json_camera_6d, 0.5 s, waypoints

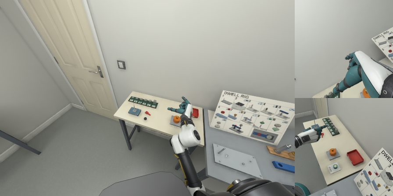R 181 33 610, -45 -37 81, 80 -58 17, 72, tips 15 -12 123, 15 105 124, 6 43 74, -10 40 66, -22 39 60. Base. Head -12 42. Camera 704, 0 -74 -67
{"arm": {"position": [0.181, 0.033, 0.610], "rotation": [-0.403, -0.725, -0.558, 0.797, -0.578, 0.175], "gripper": 0.072, "thumb": [0.015, -0.012, 0.123], "index": [0.015, 0.105, 0.124], "middle": [0.006, 0.043, 0.074], "ring": [-0.010, 0.040, 0.066], "little": [-0.022, 0.039, 0.060]}, "base": [0.000, 0.000, 0.000], "head": [-0.202, 0.732]}

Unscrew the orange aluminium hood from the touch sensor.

{"arm": {"position": [0.181, 0.032, 0.610], "rotation": [-0.404, -0.725, -0.558, 0.796, -0.579, 0.175], "gripper": 0.071, "thumb": [0.015, -0.012, 0.123], "index": [0.016, 0.106, 0.124], "middle": [0.006, 0.043, 0.074], "ring": [-0.010, 0.040, 0.066], "little": [-0.021, 0.039, 0.060]}, "base": [-0.002, 0.000, 0.025], "head": [-0.203, 0.732]}
